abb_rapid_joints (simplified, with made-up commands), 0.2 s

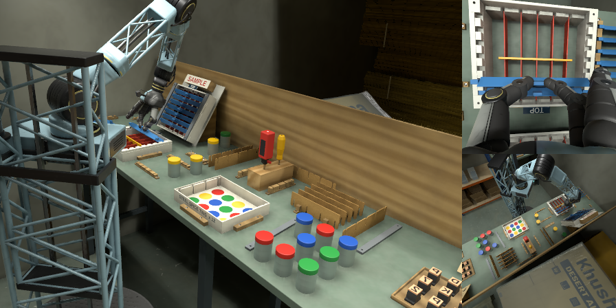R joints 43 49 44 106 -19 52 -38, 638 -30 99, -22 32 -92, 71 70 8, 18, tips 0 -22 176, 30 108 170, 0 19 178, -30 102 173. Torso joints 564. Base. Camera -1079 -597 672, 93 7 -37, 10 -99 6
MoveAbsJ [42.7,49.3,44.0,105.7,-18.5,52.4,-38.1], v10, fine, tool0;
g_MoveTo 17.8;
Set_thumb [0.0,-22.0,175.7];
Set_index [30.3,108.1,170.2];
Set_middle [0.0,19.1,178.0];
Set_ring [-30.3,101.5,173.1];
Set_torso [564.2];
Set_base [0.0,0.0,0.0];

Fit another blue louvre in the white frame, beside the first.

MoveAbsJ [44.9,50.4,45.2,106.4,-18.0,50.6,-40.4], v50, fine, tool0;
g_MoveTo 2.3;
Set_thumb [0.0,-17.6,174.4];
Set_index [30.3,110.8,168.5];
Set_middle [0.0,12.6,175.6];
Set_ring [-30.3,101.0,173.7];
